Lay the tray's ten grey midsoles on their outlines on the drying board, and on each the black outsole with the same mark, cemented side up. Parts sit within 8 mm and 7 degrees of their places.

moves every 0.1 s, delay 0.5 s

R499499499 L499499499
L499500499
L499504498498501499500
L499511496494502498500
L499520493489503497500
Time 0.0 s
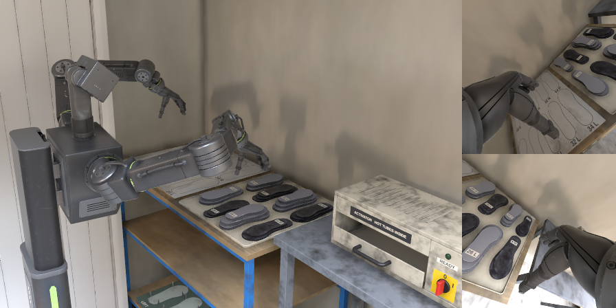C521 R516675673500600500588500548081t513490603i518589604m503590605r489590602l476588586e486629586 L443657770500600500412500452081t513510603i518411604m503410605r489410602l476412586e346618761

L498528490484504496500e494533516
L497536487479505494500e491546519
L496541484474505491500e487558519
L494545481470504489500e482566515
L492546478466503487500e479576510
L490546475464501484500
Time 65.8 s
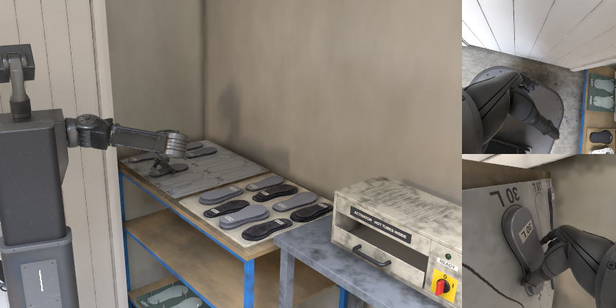C521 R431735818548579539437500577049t513498605i512580605m506537562r491534554l482533549e449671719 L314833720584548525554425462081t513510603i518411604m503410605r490410602l476412586e280731662

R506482493503511502500t500501500i500499500r500499500l500500501e498510484
R511486487505519504500t500505500i500495500r500500499l500500499e495522476
R516491481508527506500t500498499i500503499r500500501l500500501e490535469
R521495476510534507500t500498499e485543466
R524497472511539508500e480548467
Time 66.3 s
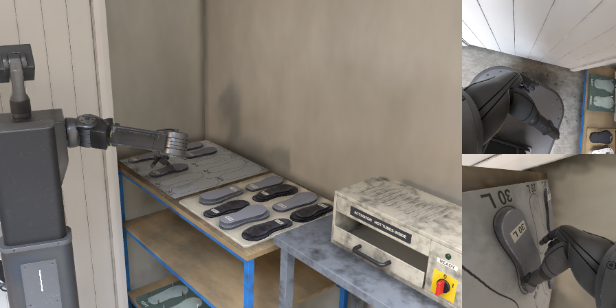C521 R431731818548579539437500577048t513498605i512580605m506537562r492534555l482533550e449669718 L314833720584548525554425462081t513510603i518411604m503410605r490410602l476412586e280731662

R526498471512542508500t500499500e481541473
R526498470512543509500e487525481
R527498470512543508500e495507490
R528497470512543508500e501494496
R529497470511543508500e506487502
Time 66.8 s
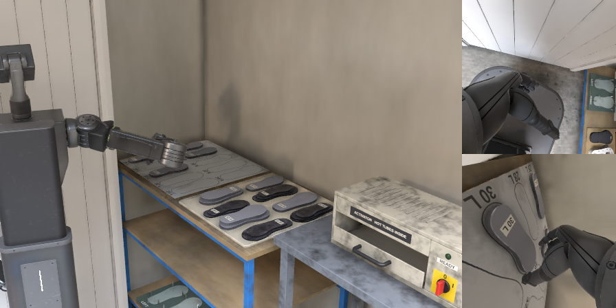C521 R436726812552579531460491591045t513500605i513578605m506537562r492534555l482533550e447678709 L314833720584548525554425462081t513510603i518411604m503410605r490410602l476412586e280731662

R525497474510537507500e506487504
R518498481507528505500e504493504
R513497487505519502500e507485506
R510498490503514501500e513468513
R511496491503512501500e519442523
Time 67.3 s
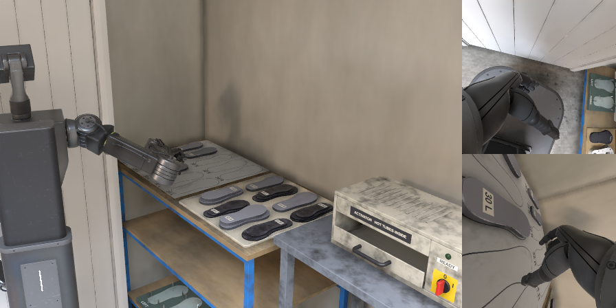C521 R447726800555583512518474595047t513499605i513579605m506537562r492534556l482533551e442687701 L314833720584548525554425462081t513510603i518411604m503410605r490410602l476412586e280731662

R510496492503511501500e521419536
R505498494503510502500e514417546
R502501495502510503500e507429547 Le501500500
R502503493502512503500e499442547
R506502489503516504500e494451543
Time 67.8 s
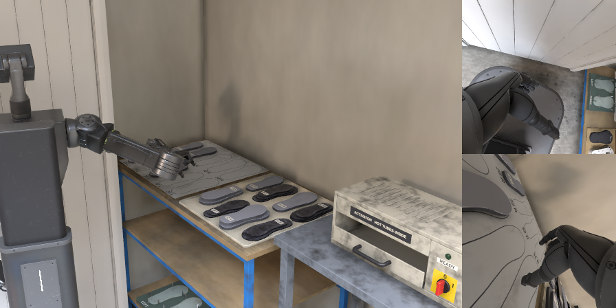C521 R455725792551586501554467578047t513499605i513579605m506537562r492534556l482533551e445681702 L314833720584548525554425462081t513510603i518411604m503410605r490410602l476412586e280731662

R510501486505520504500e492458538
R513500484506523505500e491467531
R518499480507528505500e492474522
R523498475509534507500e493479513
R527497471510539508500e492478511
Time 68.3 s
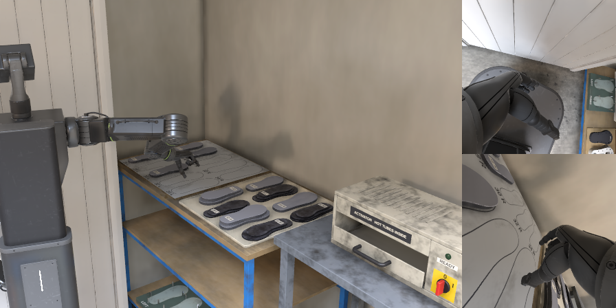C521 R458724788549587497566466567047t513499605i513579605m506537562r492534556l482533551e450652717 L314833720584548525554425462081t513510603i518411604m503410605r490410602l476412586e280731663

R529497469511541508500e492477509
R529497469511542508500e491477510
R530496468511543508500e490477511
R529496468511543508500e490479509
R530496468512543508500e493484502
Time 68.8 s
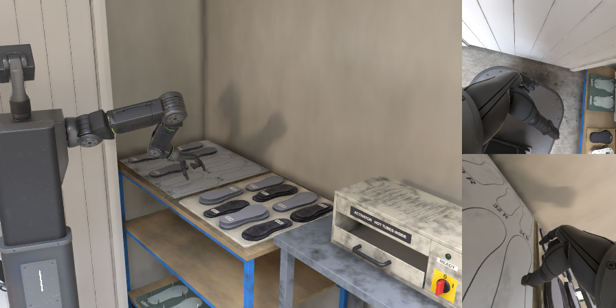C521 R464725782540591490586467538047t513499605i513579605m506537562r492534556l482533551e447638728 L314833720584548525554425462081t513510603i518411604m503410605r490410602l476412586e280731662

R530496468512542508500
R530497468512542509500
R527497470511539508500
R524497473510535507500
R518497479507527506500
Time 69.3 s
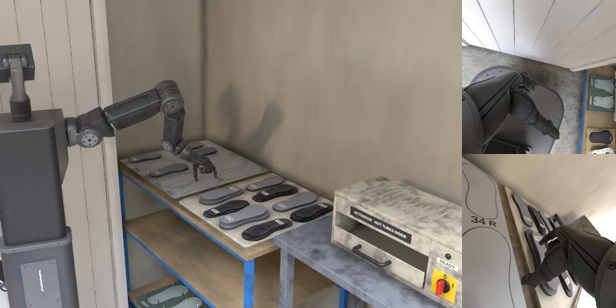C521 R474724770523596487596475486047t513499605i513580605m506537562r492534556l482533551e443629732 L314833720584548525554425462081t513510603i518411604m503410605r490410602l476412586e280731663

R513498484505520504500
R508498490503512503500
hold
R501499498
hold
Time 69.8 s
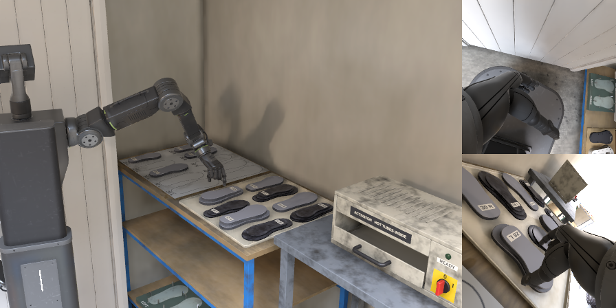C521 R487724757505600496570494429047t513499605i513580605m506537562r492534556l482533551e443627729 L314833720584548525554425462081t513510603i518411604m503410605r490410602l476412586e280731662

hold
R499509500
R500518500
R500523500
R500522500
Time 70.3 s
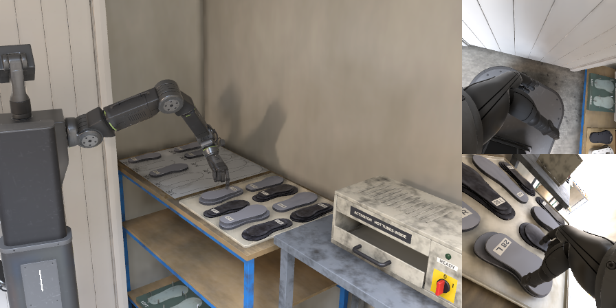C521 R490723753500600500556500417047t513499605i513580605m506537562r492534556l482533551e444628727 L314833720584548525554425462081t513510603i518411604m503410605r490410602l476412586e280731662

R499517500
R499512499t500502500i500495500
R499507499t500504500i500493500
R499504500t500504500i500493500
Rt500504500i500493500
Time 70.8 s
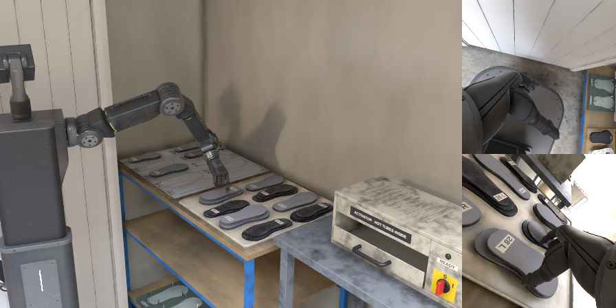C521 R491729753500600500556500417047t513499605i513580605m506537562r492534556l482533551e445631729 L314833720584548525554425462081t513510603i518411604m503410605r490410602l476412586e280731662

Rt500504500i500494500
Ri500499500
Rt500501500i500497500
Rt500505500i500492500r500500499l500500499
Rt500511500i501486499m500500497r500500497l500500498
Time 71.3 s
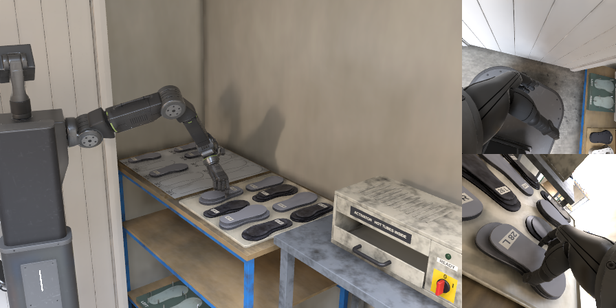C521 R490733753500600500556500417039t513503605i513572605m506537562r492534556l482533551e446635731 L314833720584548525554425462081t513510603i518411604m503410605r490410602l476412586e280731662

Rt500513500i501486499l501500498
Rt500515499i501486498l501500498
Rt501515499i501486498m500500497r500500498l501500498
Rr500500498
Rm500500497r500500498l500500498
R499497499
R499493499m500500498r500500498l500500498
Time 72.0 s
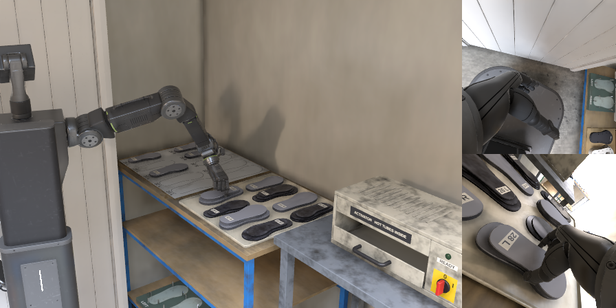C521 R490733753500600500556500417035t513505605i513568605m506537560r492534554l482533549e446635731 L314833720584548525554425462081t513510603i518411604m503410605r490410602l476412586e280731662

R499487499
R498481501502497501500t500512499m500500498r500501498l500501498
R495477503504491503500
R491478508508482506500
R485483515510473510500m500501499r500501499l500501499
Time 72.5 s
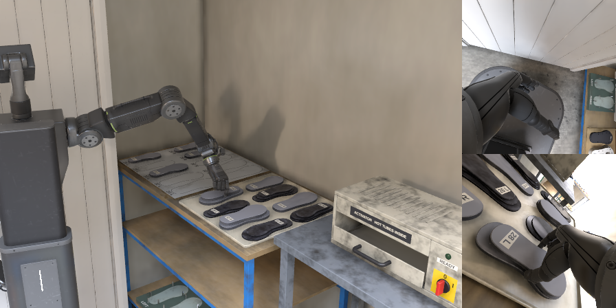C521 R490733753500600500556500417031t513508605i513566605m506537555r492534551l482533546e446635731 L314833720584548525554425462081t513510603i518411604m503410605r490410602l476412586e280731662

R480489521511465513500
R476494525510461513500t501515499i502485498r500501499
R474497528508458513500
R473498529506458511500
R473499530504457510500
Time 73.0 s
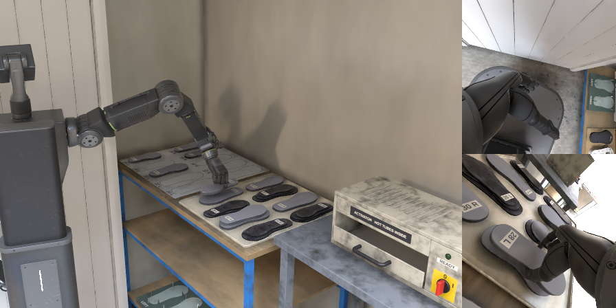C521 R489726755496600505565506425030t513508604i513565605m506537553r492535548l482534544e444629727 L314833720584548525554425462081t513510603i518411604m503410605r490410602l476412586e280731662

R472499531502457508500
R472500531501457506500
R471499531500457504500
R471499531500458503500
R471499531500458502500
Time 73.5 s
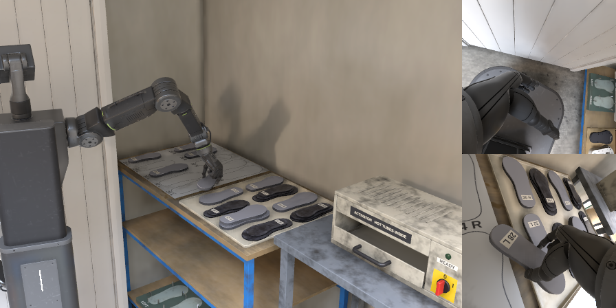C521 R479724765475596507592526470029t513509605i514564605m506538553r492536547l482535543e443624719 L314833720584548525554425462081t513510603i518411604m503410605r490410602l476412586e280731662

R471499531500458501500
R470500531500457500500
R470499530501457500500
R470499530501457500500
R470499530501458500500
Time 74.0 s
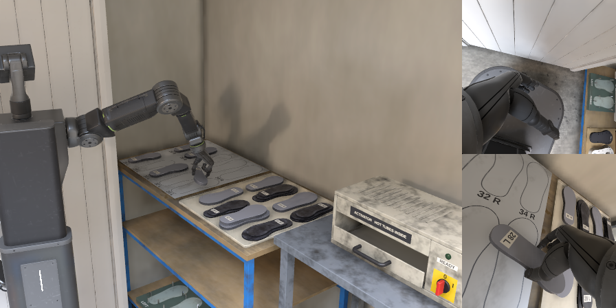C521 R468724777468594490590534526029t513510605i514563605m506538553r492536547l482535543e444627718 L314833720584548525554425462081t513510603i518411604m503410605r490410602l476412586e280731662

R470500530502458499500
R470500529503458499500
R469500529505457499500
R469500528507457499500t502514498i500487497
R469501527509457499500
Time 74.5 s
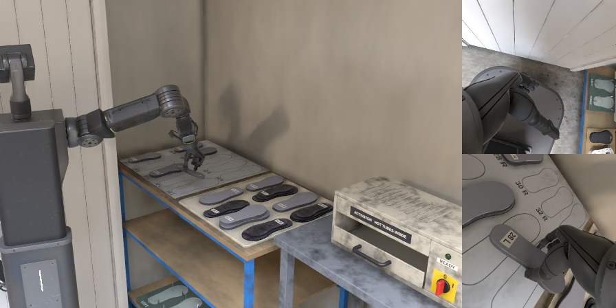C521 R457724789479594473560534572028t513510605i514563605m506538553r492536547l482535543e446631721 L314833720584548525554425462081t513510603i518411604m503410605r490410602l476412586e280731662

R470502527511458500500
R471503526513458502500
R473502525515460504500
R476502522516463506500
R481501518515470506500
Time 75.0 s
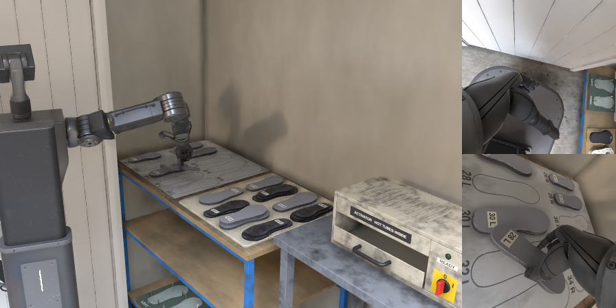C521 R445724801497596471509529595028t513510605i513563605m506538553r492536547l482535543e447638726 L314833720584548525554425462081t513510603i518411604m503410605r490410602l476412586e280731662

R485501514512477506500
R490500509508485504500
Rt499513498
hold
hold
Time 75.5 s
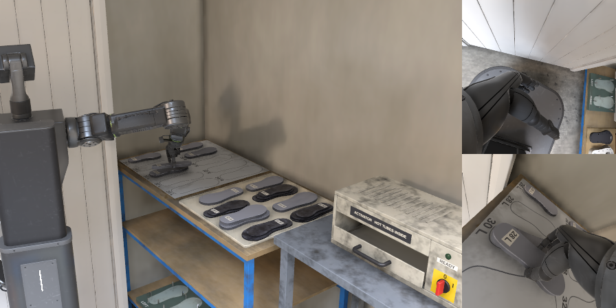C521 R435726811504599490456511589028t514510605i512563605m506538553r492536547l482535543e448646729 L314833720584548525554425462081t513510603i518411604m503410605r490410602l476412586e280731662

hold
hold
R494500506
R488501513
R481501523500499500500
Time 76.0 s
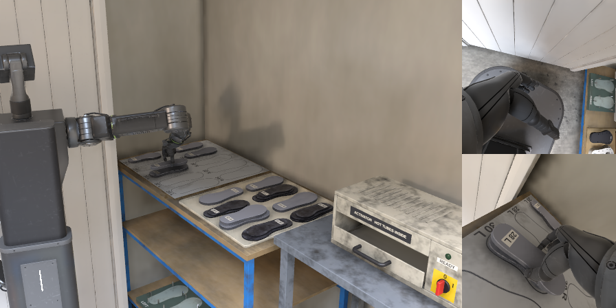C521 R432726815501600500441501581028t513510604i512563605m506538553r492536547l482535543e449650731 L314833720584548525554425462081t513510603i518411604m503410605r490410602l476412586e280731662

R475502530
R471502535
R468503538501499500500
R468504538501499500500
R471506534
R479510524
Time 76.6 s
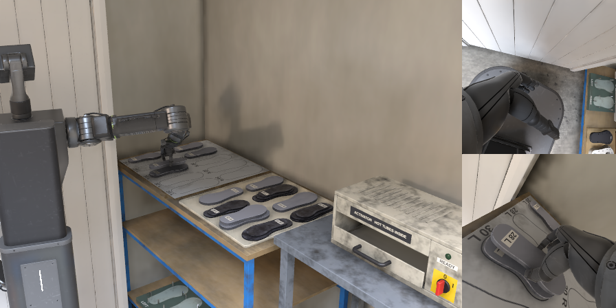C521 R429727818501600500441501581028t513510604i512563605m506538553r492536547l482535543e448652734 L314833720584548525554425462081t513510603i518411604m503410605r490410602l476412586e280731662

R488513513
R495514505
R498513500t500510499i501490498
R499510499t500503500i500497500
R499507499500499500500t500499500i500501500
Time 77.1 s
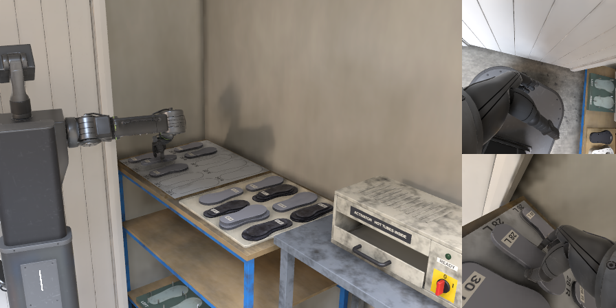C521 R418728833500600500440500580028t513510604i512563605m506538553r492536547l482535543e444659747 L314833720584548525554425462081t513510603i518411604m503410605r490410602l476412586e280731662

Rt500499500i500501500
Rt500499500i500501500
Rt500498500i500502500
Rt500495500i500507500m500500501r500500501l500500501
Rt500489500i501514500m500499505r500499504l500499503
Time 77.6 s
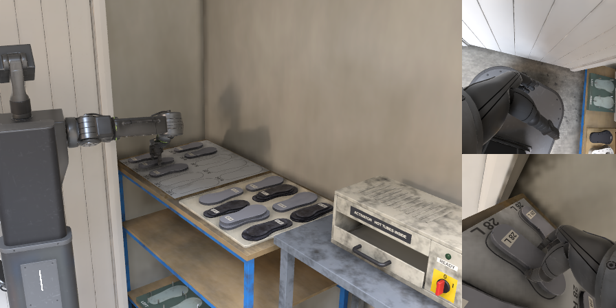C521 R415734837500600500440500580029t512509604i512563605m506538553r492536547l482535543e442662752 L314833720584548525554425462081t513510603i518411604m503410605r490410602l476412586e280731662

Rt500492500r500499503
Rt500497500i500506500m500500505r500499505l501499504
Rt500502500i500501500m500500505r500499504l500500503
Rr500499504
Rl500500501
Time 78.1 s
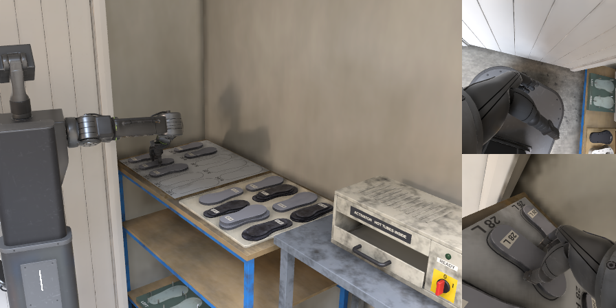C521 R415735837500600500439500579035t513505604i512568605m506538553r492536548l482535543e442663752 L314833720584548525554425462081t513510603i518411604m503410605r490410602l476412586e280731662

Rm499500501l501499502
hold
hold
hold
hold
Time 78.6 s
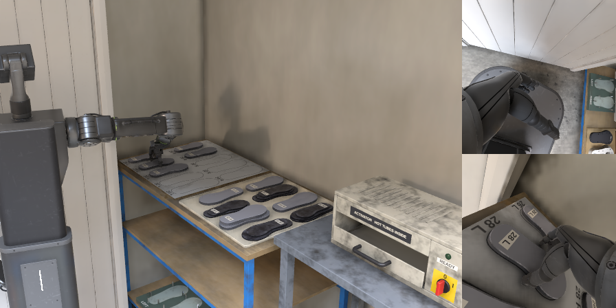C521 R415735837500600500439500579046t512500604i512579605m506537561r492533555l482534548e442663752 L314833720584548525554425462081t513510603i518411604m503410605r490410602l476412586e280731662

R500499498
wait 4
R499495499
R499491499
R499486499
R499483499500501500500t500497500i500503500
R501479498500503499500t500493500i500507500
R504477495499506499500
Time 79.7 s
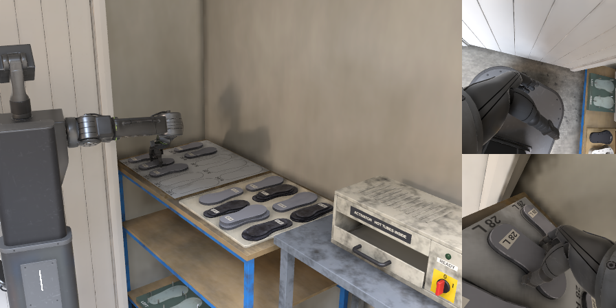C521 R415735836500600500439500579046t513500604i512579605m505537562r492533555l482533550e442663752 L314833720584548525554425462081t513510603i518411604m503410605r490410602l476412586e280731662

R510481487496514497500
R517486479494523497500
R525492471492532496500
R531495465491539497500
R535497462491542498500e510483469
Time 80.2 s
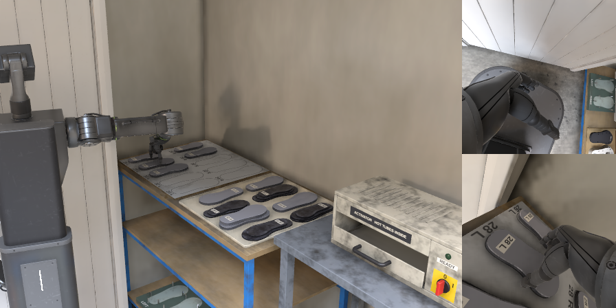C521 R415729836501600500440501580053t512495605i512584605m505537562r492533555l482533550e442661751 L314833720584548525554425462081t513510603i518411604m503410605r490410602l476412586e280731662

R536498460492544499500e508484469
R537499460494545499500e507485468
R537499459495545500500
R537499459496545500500
R537499458497545501500
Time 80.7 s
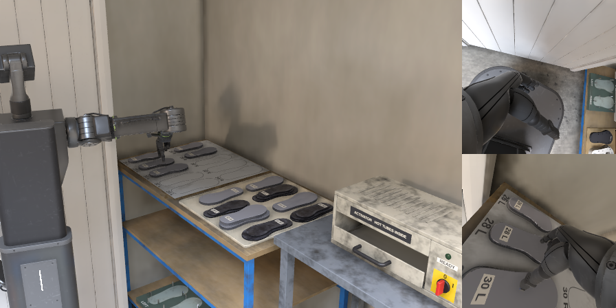C521 R424725826503599489474511596056t512493604i512586605m505537562r492533555l482533550e446655742 L314833720584548525554425462081t513510603i518411604m503410605r490410602l476412586e280731662

R537499458498545501500
R537500458499545500500
R537499458500545500500e500490475
R537499458500545500500
R537499458500544500500
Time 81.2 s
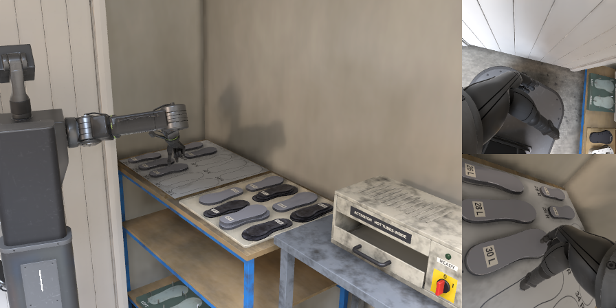C521 R439725810494598482534519592056t512493604i512586605m505537562r492533555l482533550e449649729 L314833720584548525554425462081t513510603i518411604m503410605r490410602l476412586e280731662

R536500458499544500500
R536500458499545499500
R536500458500545499500
R536499457500545498500
R536499457499545497500e499500489
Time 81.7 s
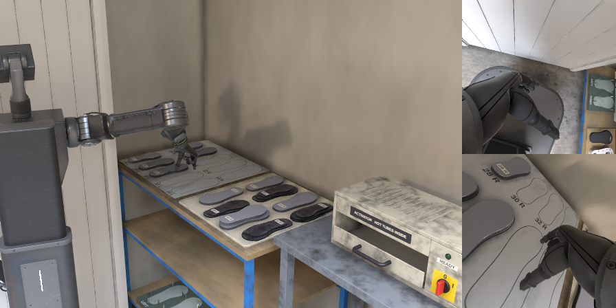C521 R453725794484598489581520555056t512493604i512586605m505537562r492533555l482533550e449643719 L314833720584548525554425462081t513510603i518411604m503410605r490410602l476412586e280731662

R536500457498545496500e498494496
R535501458498545495500e497487507
R534502459497545493500e497484516
R533502461495544492500e497484524
R530502464494540492500e497487529
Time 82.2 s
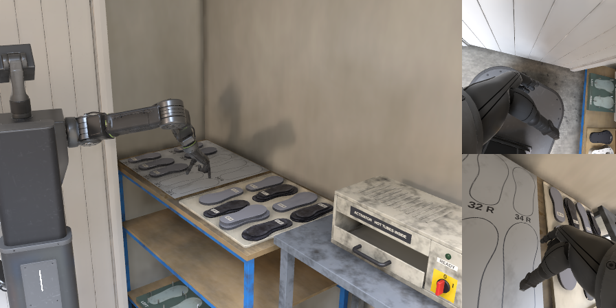C521 R468725777481598501598519498056t512493604i512586605m505537562r492533555l482533550e448640712 L314833720584548525554425462081t513510603i518411604m503410605r490410602l476412586e280731663

R527502469493535492500e497491532
R521502476494528494500e497495529
R515501483495520495500e499500522
R508501490497512497500e500502514
hold
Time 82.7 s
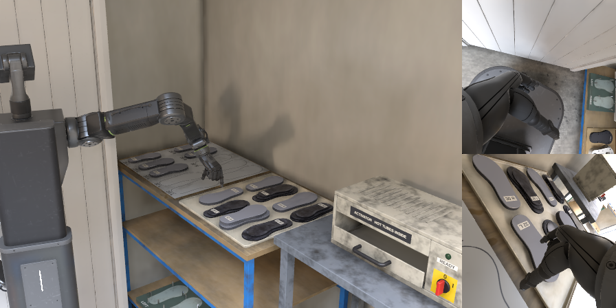C521 R483725761492599506580510441056t512493604i512586605m505537562r492533555l482533550e447635713 L314833720584548525554425462081t513510603i518411604m503410605r490410602l476412586e280731662

hold
hold
hold
R500508501499496500500t500502500i500498500
R501516502499493500500
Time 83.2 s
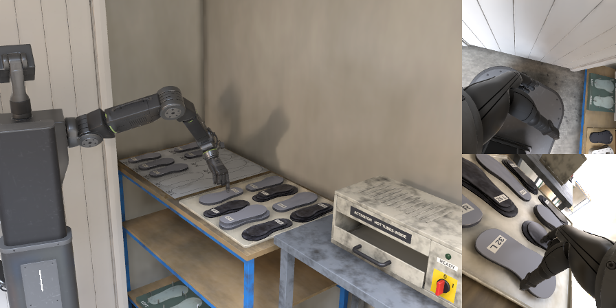C521 R490726753500600501558501418056t512493604i512586605m505537562r492533555l482533550e446633723 L314833720584548525554425462081t513510603i518411604m503410605r490410602l476412586e280731662

R501522502
R501521501
R500517500
R499512499t500503500i500495500
R499507500t500506500i500493500
R499504500i500493500
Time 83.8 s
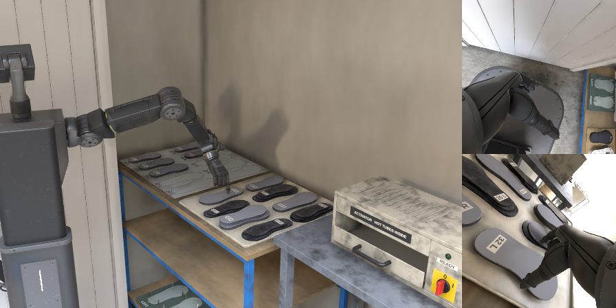C521 R491728753500600500558500418054t513494604i513584605m505537562r492533555l482533550e446634725 L314833720584548525554425462081t513510603i518411604m503410605r490410602l476412586e280731662

Rt500505500i500493500
Rt500501500i500493500
Rt500502500i500497500
Rt500508501i500493501r500501499l500500499
Rt501514500i501488500m501500497r500500498l500500498
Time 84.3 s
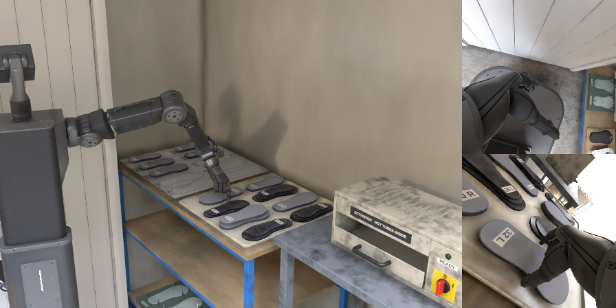C521 R491735753500600500561500421047t513498604i513579605m505537562r492533555l482533550e447638727 L314833720584548525554425462081t513510603i518411604m503410605r490410602l476412586e280731662

Rt500517501i501486500r500500497
Rt500515500i501486499l501500498
Rt500515500i501485499m500500497r500500498l501500498
Rr500500498
Rm500500497r500500498l500500498
R499499499
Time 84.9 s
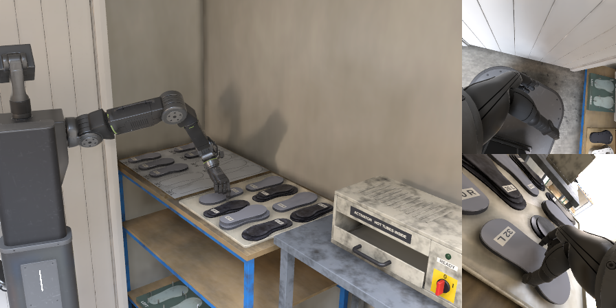C521 R491736753500600500561500421041t513502604i513573605m505537560r492534554l482533549e447638728 L314833720584548525554425462081t513510603i518411604m503410605r490410602l476412586e280731662

R499497499m500500498r500500498l500500498
R499493499
R499487500m500500498r499501498l500501498
R499481500501498501500
R499476500503494502500
R497475501506486506500
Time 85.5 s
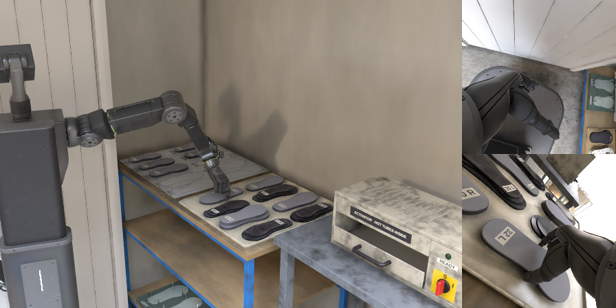C521 R491736753500600500561500421037t513504605i513571605m506537556r492533550l483533546e447638728 L314833720584548525554425462081t513510603i518411604m503410605r490410602l476412586e280731662

R496478502510476510500m500501499r500501499l500501499
R494483504511467513500t501515499i501486499
R492488507510461514500
R490491509508459513500
R489494511506458512500
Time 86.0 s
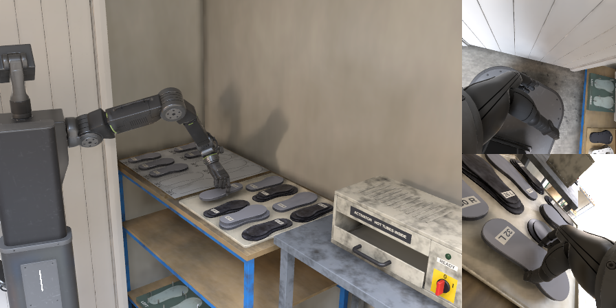C521 R491730753499600501564502423036t512505605i513570605m506537553r491534548l482534543e447635725 L314833720584548525554425462081t513510603i518411604m503410605r490410602l476412586e280731662

R488496513504458510500
R487497513502458508500e501508481
R486498513501458506500
R486498513500458505500
R485499514500457503500
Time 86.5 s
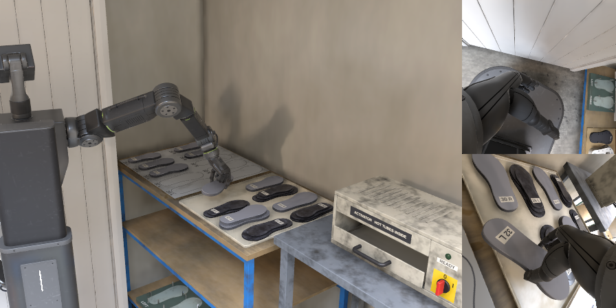C521 R488725756479597508589523462035t512507605i513569605m506538553r492535547l482535543e444628713 L314833720584548525554425462081t513510603i518411604m503410605r490410602l476412586e280731662

R485500514500457502500
R484500514500457501500
R484500513500458500500
R484500513500458500500
R484500513500458500500
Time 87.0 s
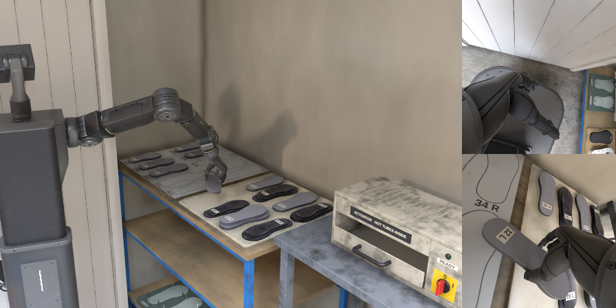C521 R483724761467594494593533517034t512507605i513569606m506538553r492535547l482535543e444630706 L314833720584548525554425462081t513510603i518411604m503410605r490410602l476412586e280731662

R484501513501458499500
R484501513502458499500
R483501512503458499500
R484500512504457499500
R484500511506457499500
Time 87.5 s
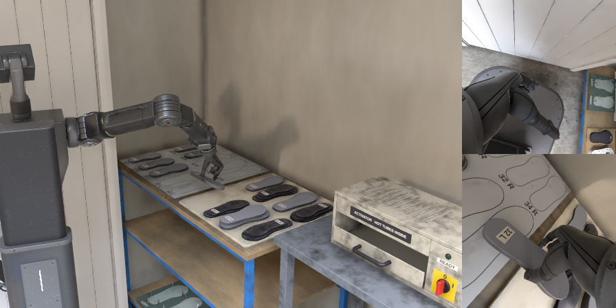C521 R477724765476594476567534566033t512507605i513568606m506538553r492535547l482535543e445634703 L314833720584548525554425462081t513510603i518411604m503410605r490410602l476412586e280731662

R484501511509457499500
R484501510511458501500
R484501510514458502500t502513499r500501499
R486501509515460504500
R488501508516464506500
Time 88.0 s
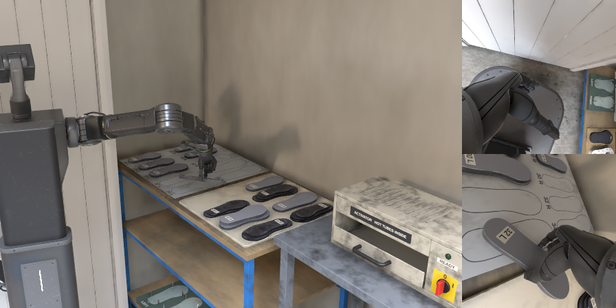C521 R471725770494595470520531593033t512507605i513568606m506538553r492535547l482535543e447641701 L314833720584548525554425462081t513510603i518411604m503410605r490410602l476412586e280731662

R490500507514470506500
R492500505512477506500
R494500504508485504500
hold
R498499501502496501500
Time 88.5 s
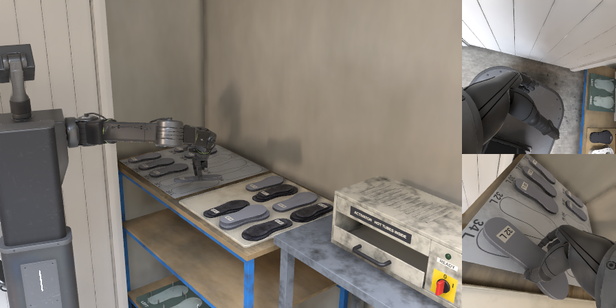C521 R466726775505599486464515592033t513508605i513568606m506538553r492536547l482535543e447652697 L314833720584548525554425462081t513510603i518411604m503410605r490410602l476412586e280731662

hold
hold
hold
R494500507
R488501514
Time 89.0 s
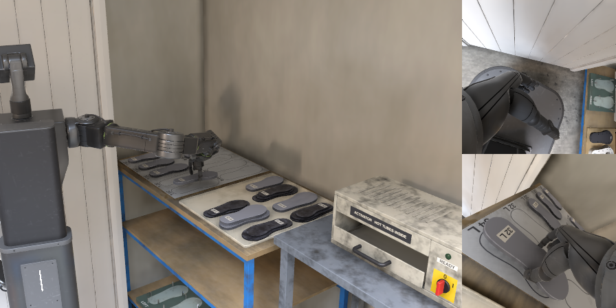C521 R464726777500600500441500581033t514508605i513568606m506538553r492536547l482535542e447662697 L314833720584548525554425462081t513510603i518411604m503410605r490410602l476412586e280731662

R481501523
R476502530
R471502536500499500500t500512499i501487498
R468503540
R469504539500499500500
R472506534500499500500
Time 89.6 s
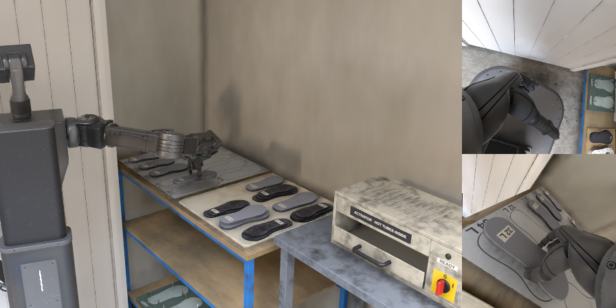C521 R462726779500600500440500580033t514508605i513568606m506538553r492536547l482535542e447663698 L314833720584548525554425462081t513510603i518411604m503410605r490410602l476412586e280731662

R480510524
R488513513
R495514505
R498513501t500510499i501491499
R499510500t500503500i500497500
